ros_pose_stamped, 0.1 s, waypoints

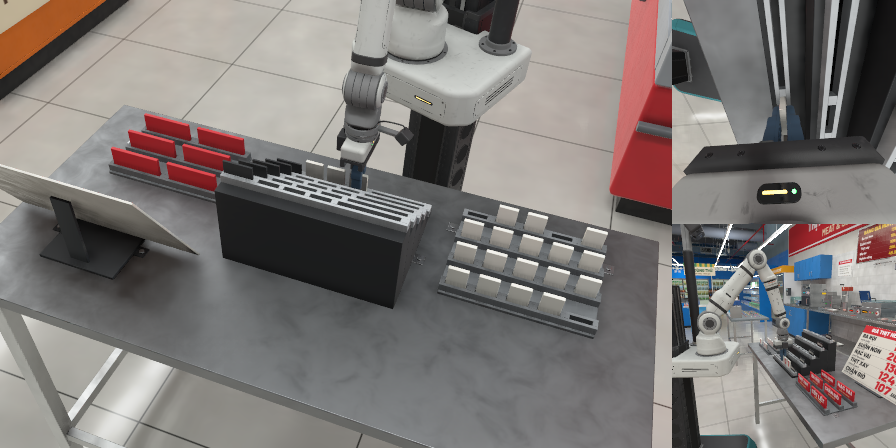R 440 143 41, 1 0 -100, 94 34 1, 7. Base. Camera 1303 768 957, -56 -44 -70, -64 77 3
pose: {position: {x: 0.4402, y: 0.1434, z: 0.0407}, orientation: {x: 0.574, y: 0.819, z: 0.002, w: 0.003}}
gripper: {position: 0.0073}
base: {forward: 0.0000, left: 0.0000, turn_left: 0.000}

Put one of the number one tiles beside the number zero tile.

pose: {position: {x: 0.4402, y: 0.1434, z: 0.0409}, orientation: {x: 0.574, y: 0.819, z: 0.002, w: -0.001}}
gripper: {position: 0.0203}
base: {forward: 0.0003, left: 0.0000, turn_left: 0.000}
